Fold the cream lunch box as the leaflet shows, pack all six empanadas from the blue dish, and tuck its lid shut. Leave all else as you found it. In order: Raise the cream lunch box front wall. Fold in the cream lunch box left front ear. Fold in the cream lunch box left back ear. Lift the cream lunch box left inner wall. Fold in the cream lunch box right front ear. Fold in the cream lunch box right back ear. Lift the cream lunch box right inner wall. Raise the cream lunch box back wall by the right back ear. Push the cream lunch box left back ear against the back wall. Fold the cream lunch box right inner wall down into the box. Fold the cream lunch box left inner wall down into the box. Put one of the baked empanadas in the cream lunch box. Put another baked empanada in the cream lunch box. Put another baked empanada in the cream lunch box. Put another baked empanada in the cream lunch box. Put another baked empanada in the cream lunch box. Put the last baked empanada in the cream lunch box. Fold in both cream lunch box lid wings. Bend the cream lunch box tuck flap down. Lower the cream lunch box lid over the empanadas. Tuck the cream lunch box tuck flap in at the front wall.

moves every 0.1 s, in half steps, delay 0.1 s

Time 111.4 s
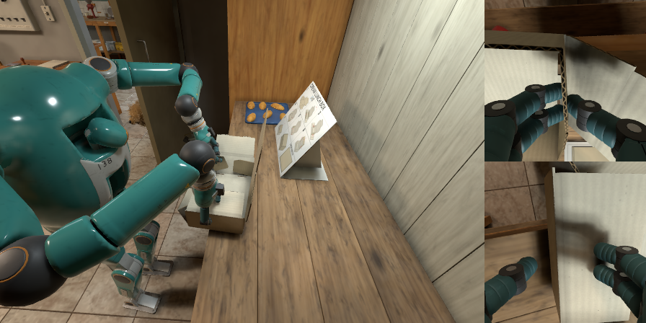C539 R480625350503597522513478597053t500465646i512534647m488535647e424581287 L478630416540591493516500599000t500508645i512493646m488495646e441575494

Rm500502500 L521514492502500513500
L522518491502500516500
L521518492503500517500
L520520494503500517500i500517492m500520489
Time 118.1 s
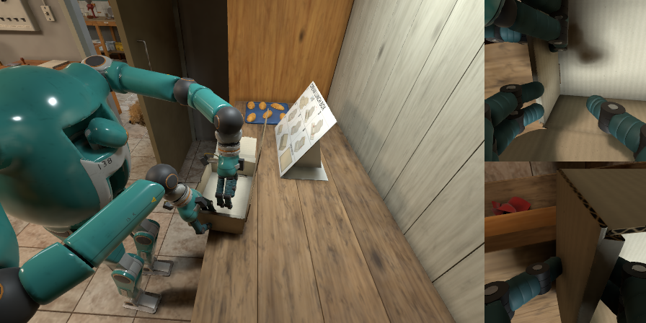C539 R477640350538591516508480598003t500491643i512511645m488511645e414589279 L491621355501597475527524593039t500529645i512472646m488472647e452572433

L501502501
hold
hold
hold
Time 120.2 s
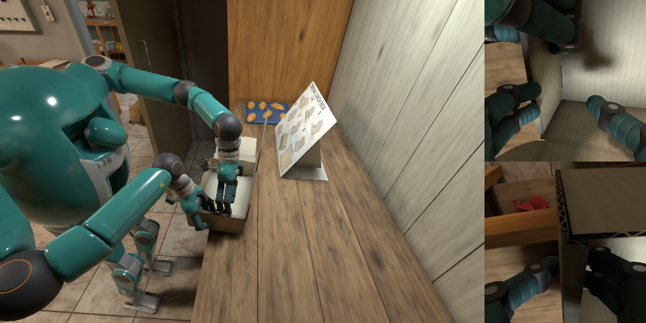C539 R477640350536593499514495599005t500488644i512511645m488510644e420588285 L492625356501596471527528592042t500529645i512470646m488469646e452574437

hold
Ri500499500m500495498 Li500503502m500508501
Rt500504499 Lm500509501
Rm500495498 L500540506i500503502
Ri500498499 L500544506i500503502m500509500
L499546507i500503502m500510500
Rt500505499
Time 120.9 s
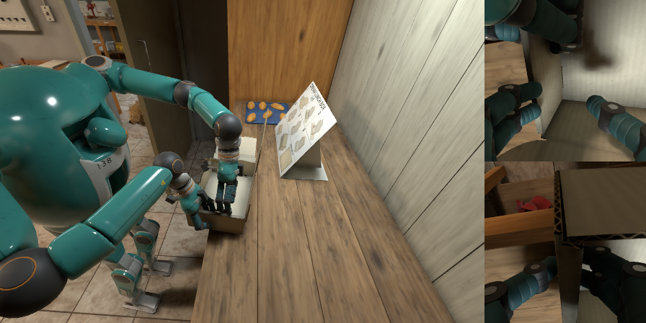C539 R477640350536593499514496599006t500488644i512511645m488510644e420588286 L492625356501595470527529592042t500529645i512471646m488470647e452575438

R504502498 L504502498501500501500t500501500
hold
hold
Li500499500
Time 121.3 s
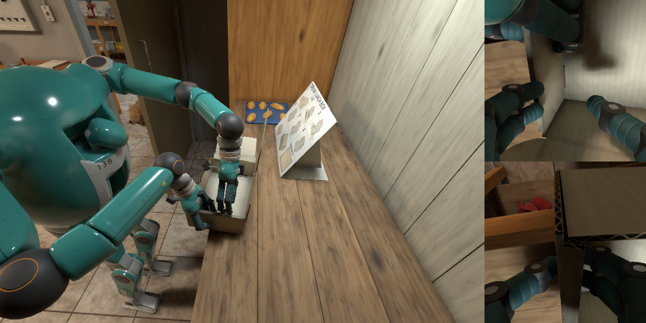C539 R477641350536593499514496599006t500488645i512511645m488510644e421588285 L492625356500595469527530591038t500529645i512473648m488476647e453575438

Li500499499m500500499
Li500498498m500494499
Li500498499m500493500
L499502499503500500500i500499499m500496500
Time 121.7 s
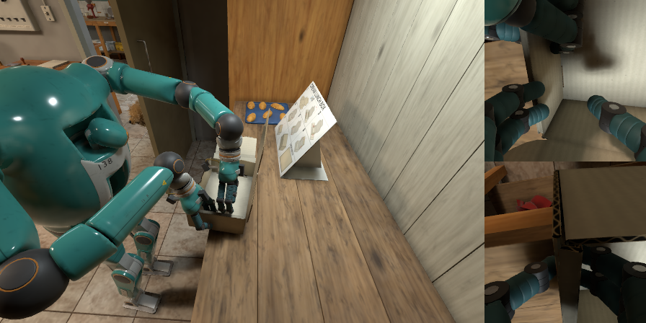C539 R477640350536593499515496599006t500488645i512511645m488511644e421588286 L492625356501595470527529592039t500530645i512473647m488475646e452575437

L496492499510500498500
L494492497513500498500
L497504497508500500500
L499520501
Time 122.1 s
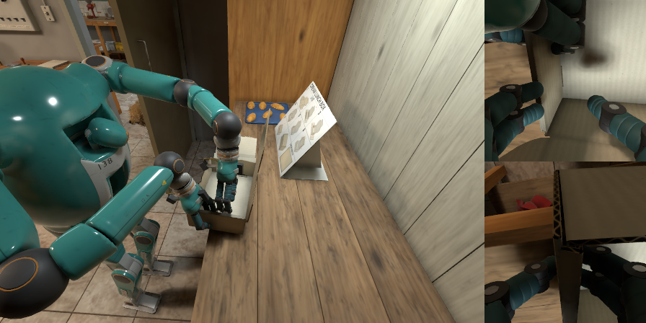C539 R477640350536593499514496599006t500488645i512511645m488511644e421588286 L491623355502597476527523594040t500530645i512472646m488472647e452572434

L500522503
L500524506
L502532507
L502536507i500500501
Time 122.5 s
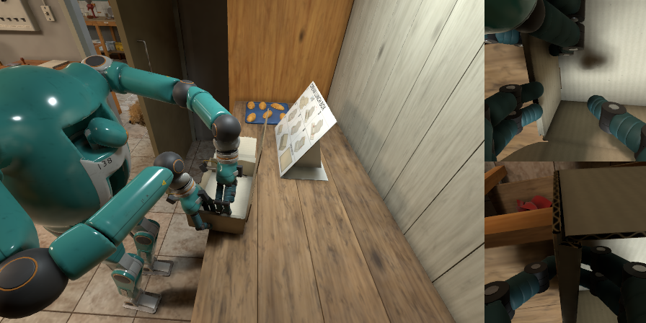C539 R477640350536593499515496599006t500488645i512511645m488511644e420588286 L491625356502597475528523593041t500530645i512472646m488470645e452573435

Lm500503502
Rt500506497i500498500m500493498 L500534506
Li500499501m500505503
Lm500506503
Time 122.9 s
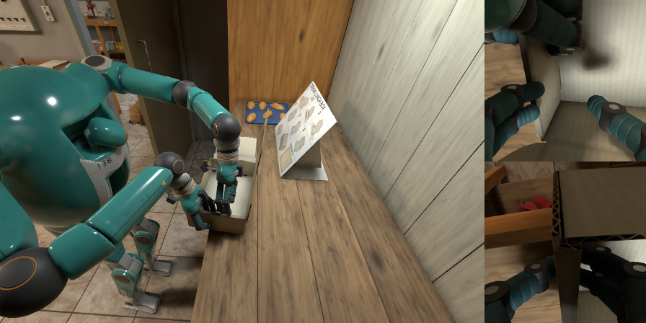C539 R477641350536593499515496599006t500488645i512511645m488510645e420588286 L492626356502596473528525593042t500530645i512473647m488469645e452574436

Rt500506498 Li500498500
Lm500507503
Lm500507504
L500534503i500497500m500508503
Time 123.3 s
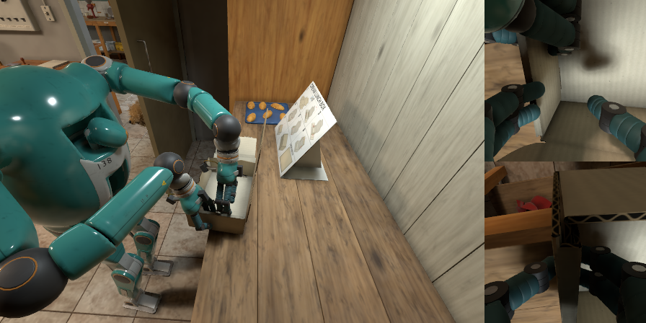C539 R477641350536593499515496599006t500488645i512511646m488510645e421588286 L492626356502596473528526593042t500530645i512473647m488469646e452574436

L502536504m500508503
hold
L500536506
Lm500508503
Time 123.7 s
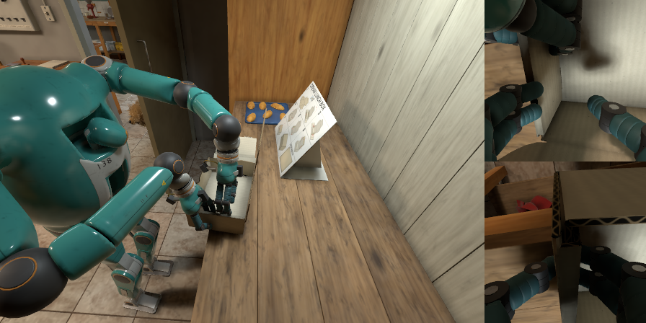C539 R477641350536593499515496599006t500488645i512512646m488511645e421588286 L491626356502596472528526592042t500530645i512472646m488471646e452575436

hold
Rt500512495i500493498m500488495 L500532506t500506500i500492500m500501503
Rt500519490i500487494m500482491 L500522506i500492500m500499503
Rt500522488i500485493m500480490 L502510504m500498502
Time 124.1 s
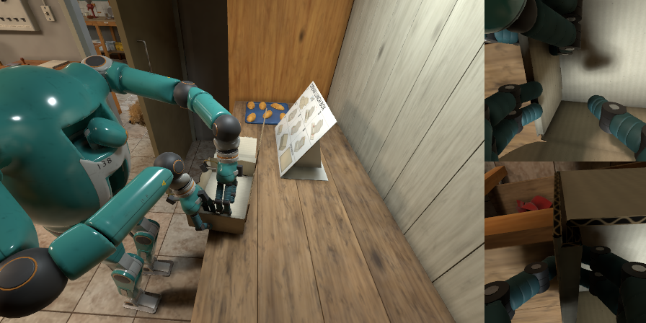C539 R477641350536593499515496599004t500489645i512511646m488510645e421588286 L492625356502596473528526593048t500534645i512467646m488469648e452574437

R501500499 L500494500m500499502
R501500499i500486494 L500476503506498500500i500500501m500499501
Rt500521489 L500456511503496497500i500501500m500498499
L500450541500490494500m500498498e507472551
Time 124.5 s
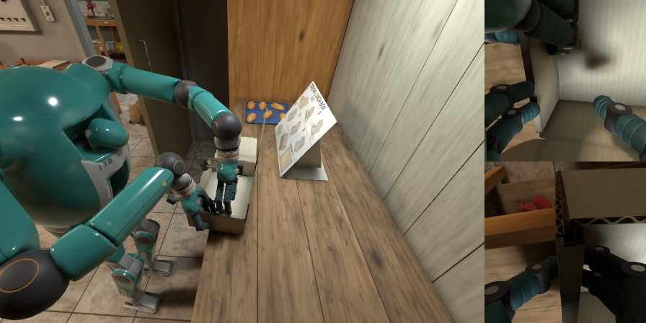C539 R477641350536593499514496599004t500489644i512510645m488510645e421588285 L492621357502597476527523594052t500535645i512464647m488468649e453571437

L498458586498484493500m500498498e509480602
R500504500500500500500 L499468620497482494500e504492630
L497478623496482502500e492500625
R500504500 L494482620495482506500e484500616
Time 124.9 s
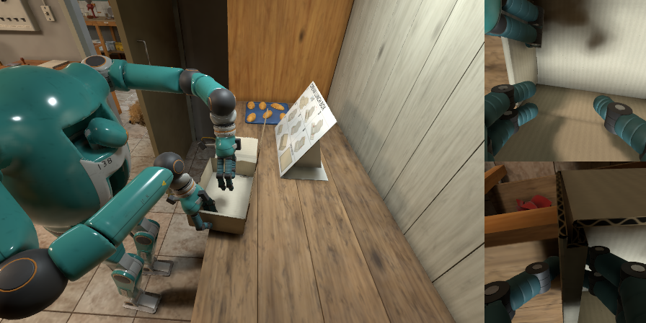C539 R478640350536593499514496599004t500490644i512511646m488510645e420588285 L492611380510596474515525596053t500535645i512465646m488466647e453568463

L492482619496482507500
L491486623496482507500
L489486622496482507500
L489488622495482509500
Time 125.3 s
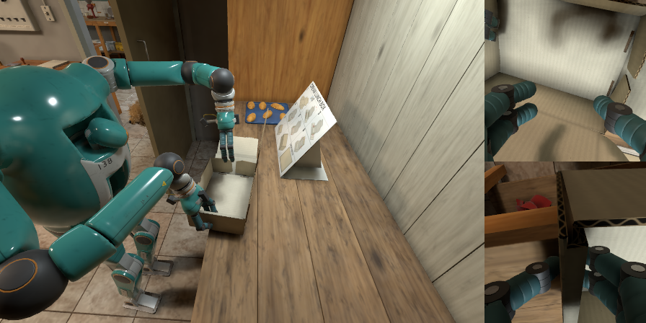C539 R478640350536593499514496599004t500490644i512511646m488510645e420588285 L490607404510595472502528596053t500535645i512465646m488466647e446568487

L492490619495482509500
L495494616496482507500
L500496613496482507500e444482571
L505500612493480504500
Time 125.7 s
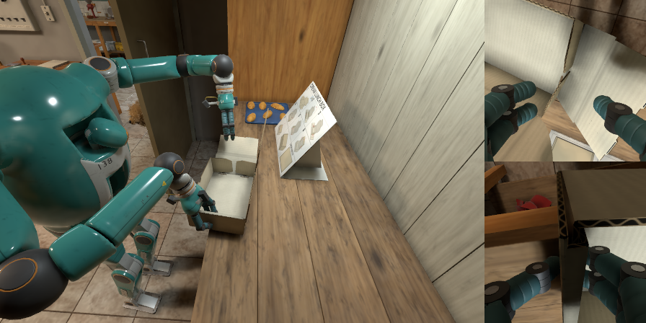C539 R478641350536593499514496599004t500490644i512511646m488510645e420588285 L489605430509595469487532594053t500535645i512465646m488466647e433565506

L510512611486476500500
L511534602476474496500
L511564585469474492500
Rm500480489 L507584562467480488500
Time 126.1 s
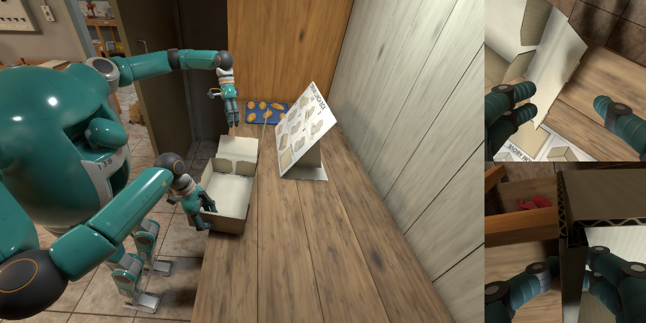C539 R478641350536593499514496599004t500490644i512511646m488510645e420588285 L492612455518587455469549582053t500535645i512465646m488466647e417566520

L505590535470490488500
L503572514477496489500
R500502500 L502538504
hold
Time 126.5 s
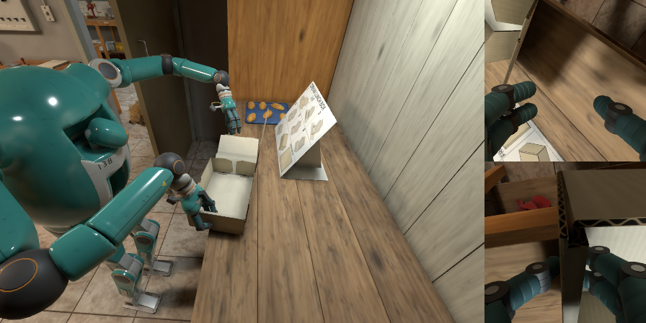C539 R478641350536593499514496599004t500490644i512511646m488510645e421588285 L493626460527577442469564571053t500535645i512465646m488466647e409574524

hold
hold
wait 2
R499504499 L499504499
L499506499
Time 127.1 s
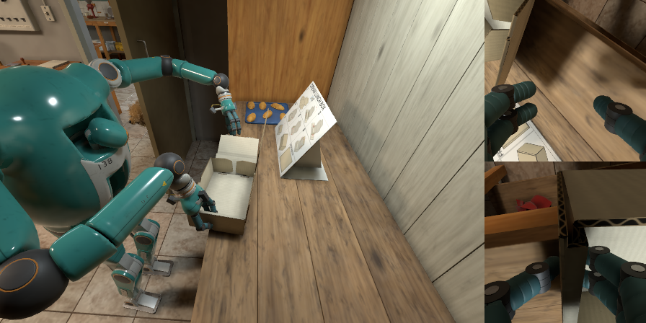C539 R478641350536593499514496599004t500490644i512511646m488510645e420588285 L493626460527577442469564571053t500535645i512465646m488466647e409574524

hold
hold
hold
L508504480497504500500
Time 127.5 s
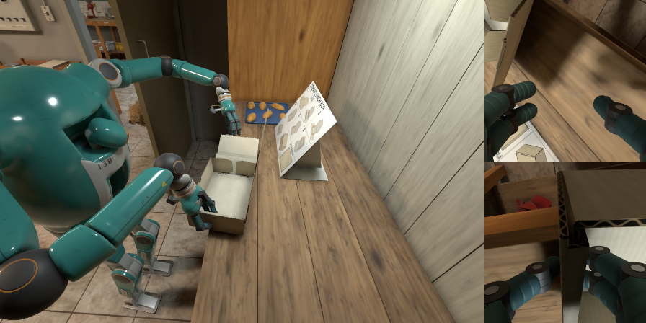C539 R477641350536593499514496599004t500490644i512511646m488510645e420588285 L493626459527577442469564571053t500535645i512465646m488466647e409574524

L514506459493508499500
R500504500 L510492449493512499500
L501476449494516497500e524504484
L497476445494520497500e526504481
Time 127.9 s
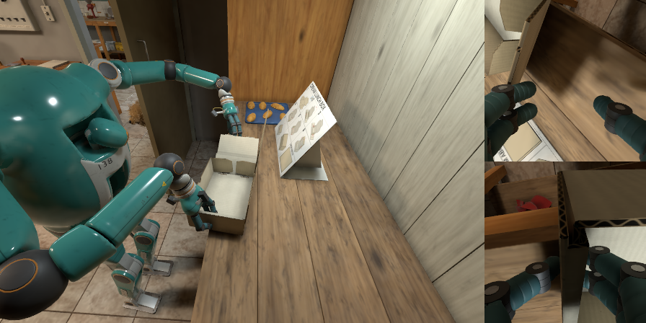C539 R477641350536593499514496599004t500490644i512511646m488510645e420588285 L495624449522574437476567570053t500535645i512465646m488466647e414578520

L495486438493524499500e530516476
L495496432493526499500
L497498431493526499500
L497502434494528500500
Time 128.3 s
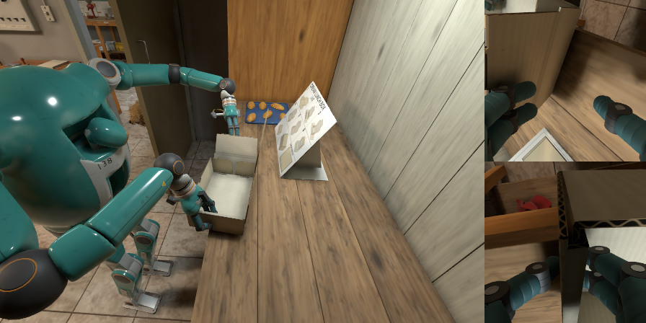C539 R477641350536593499514496599004t500490644i512511646m488510645e420588285 L493622435510571430491571570053t500535645i512465646m488466647e422582514

L498510438496532502500i500501500
L503516445500534500500
L503522453506534500500
L502516463520526497500
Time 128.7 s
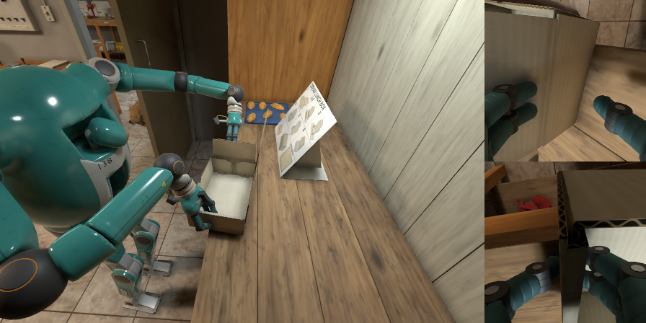C539 R477641350536593499514496599004t500490644i512511646m488510645e420588285 L492626422492571430509571570052t500535645i512467646m488466647e432587502

L501506473535516495500i500499501
L496502472551510493500i500497501
L492504468559504490500m500496501e545446452
L490508458559500490500i500495501e546450439
